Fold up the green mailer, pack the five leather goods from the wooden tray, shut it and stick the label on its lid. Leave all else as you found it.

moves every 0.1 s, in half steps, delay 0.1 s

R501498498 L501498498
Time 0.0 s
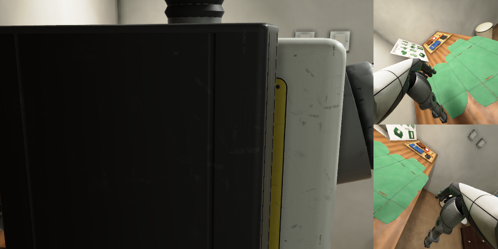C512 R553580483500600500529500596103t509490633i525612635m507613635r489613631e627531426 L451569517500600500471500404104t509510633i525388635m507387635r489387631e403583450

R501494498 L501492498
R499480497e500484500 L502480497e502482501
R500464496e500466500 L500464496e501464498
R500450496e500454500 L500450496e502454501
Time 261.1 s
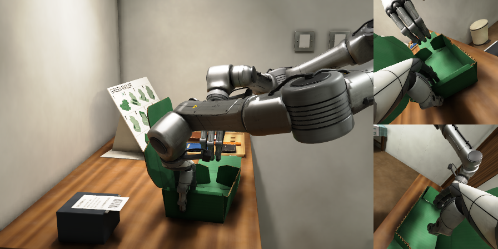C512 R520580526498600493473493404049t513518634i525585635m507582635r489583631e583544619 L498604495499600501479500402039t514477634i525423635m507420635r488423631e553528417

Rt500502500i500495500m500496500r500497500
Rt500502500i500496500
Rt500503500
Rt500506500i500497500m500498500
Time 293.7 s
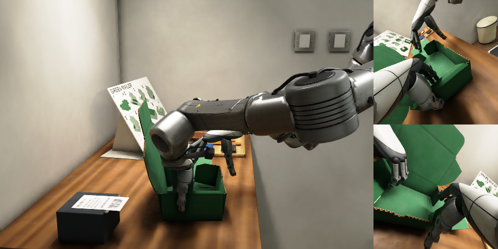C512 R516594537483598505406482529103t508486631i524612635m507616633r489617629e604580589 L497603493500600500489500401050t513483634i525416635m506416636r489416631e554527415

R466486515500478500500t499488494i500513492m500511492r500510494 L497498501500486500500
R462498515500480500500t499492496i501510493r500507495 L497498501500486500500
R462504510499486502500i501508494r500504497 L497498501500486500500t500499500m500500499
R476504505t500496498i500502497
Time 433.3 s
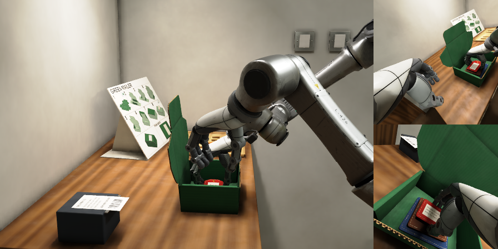C512 R516604525498600500401498513052t512513634i525581635m506581635r489581631e585560601 L515563453506596527584509447040t514478634i525421635m507421635r489421631e597571403

hold
Ri500501500m500501500r500502500
Rt500499500i500501500m500501500
Rt499496500i500504500m500504500r500504500
Rt499494500i500509500m500510500r500510500
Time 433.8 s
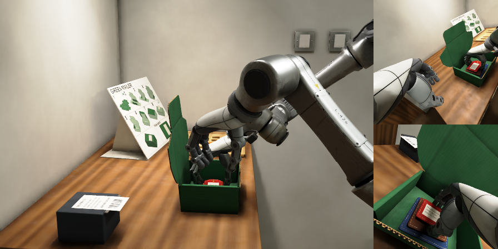C512 R516604525498600500401498513055t512511634i525582635m506583636r489583631e585560601 L515563453506596527584509447040t514478634i525421635m507421635r489421631e597571403

Rt499497500i500509500
Rt500501500
R503496502
R503486502t500502500
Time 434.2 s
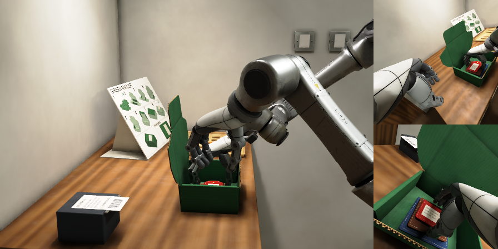C512 R516604525498600500401498513069t511507634i525592635m507592636r489592631e585560600 L515563453506596527584509447040t514478634i525421635m507421635r489421631e597571403

R503462502
R503416506500502500500t500501500
R508388523500508500500e473458515
R520404565500520500500e492468537
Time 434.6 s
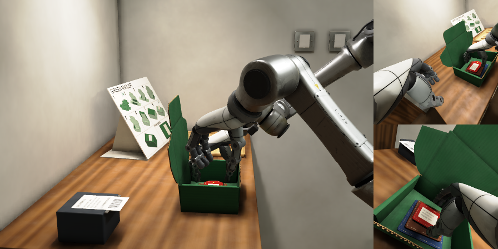C512 R516595526497600500401497513067t512509634i525592635m507593636r489593631e583558601 L515563453506596527584509447040t514478634i525421635m507421635r489421631e597571403

R532438604501534498500e519490555
R540468627499542497500e539504564
R541486632501544498500e549508567
R539494636501544498500e553508565
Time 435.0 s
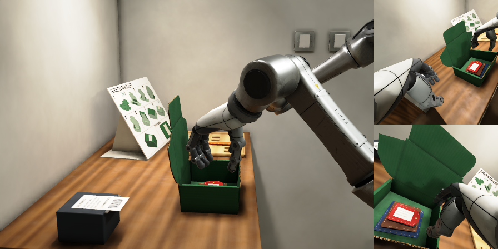C512 R522580545498600500406498534067t512509634i525592635m507593636r489593631e586555612 L515563453506596527584509447040t514478634i525421635m507421635r489421631e597571403

R535494636501544498500e555506561
R530498637503546499500e555500557
R524500639504548498500e551494555
R520502641502548497500e548480560
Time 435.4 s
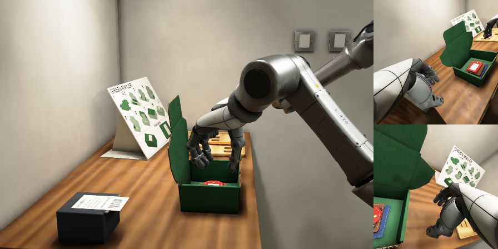C512 R529579573498600500422498563067t512509634i525592635m507593636r489593631e599556627 L515563453506596527584509447040t514478634i525421635m507421635r489421631e597571403

R519504640501546498500e545466565
R516504641503546499500e545462563
R517502639503548499500e542466552
R518502637502548501500e536448553
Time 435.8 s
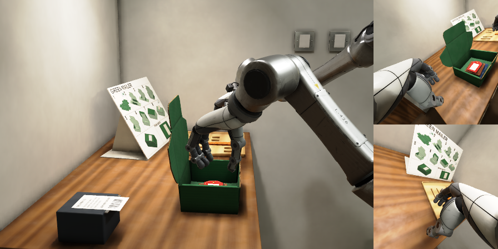C512 R532580603499600501448499585067t512509634i525592635m507593636r489593631e609550640 L515563453506596527584509447040t514478634i525421635m507421635r489421631e597571403

R518502637502546501500e531420562
R517500639501546498500e522398561
R517500639501546498500e521416544
R516500636500546500500e520452525
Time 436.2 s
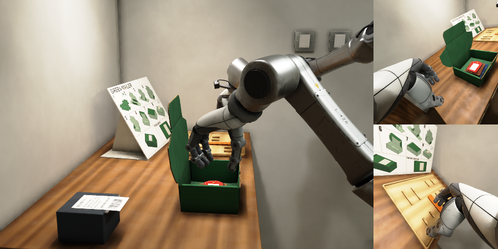C512 R535581633500600501481499598067t512509634i525592635m507593636r489593631e617534653 L515563453506596527584509447040t514478634i525421635m507421635r489421631e597571403

R516516625502542501500e516486512
R513552598502534501500e506518497
R510572563502522501500e500532488
R507550527e496522491
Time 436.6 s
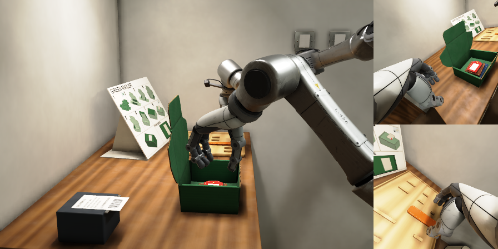C512 R538586660500600501512499599067t512509634i525592635m507593636r489593631e621529657 L515563453506596527584509447040t514478634i525421635m507421635r489421631e597571403

R504516505503502499500
hold
hold
hold
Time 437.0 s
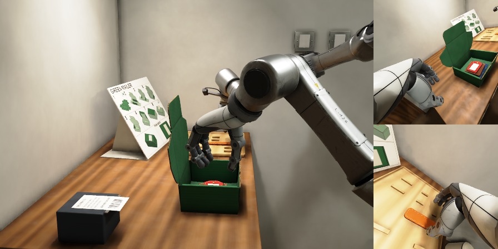C512 R539593664501600501516499599067t512509634i525592635m507593636r489593631e621532656 L515563453506596527584509447040t514478634i525421635m507421635r489421631e597571403

hold
R500500496
R500498493
hold
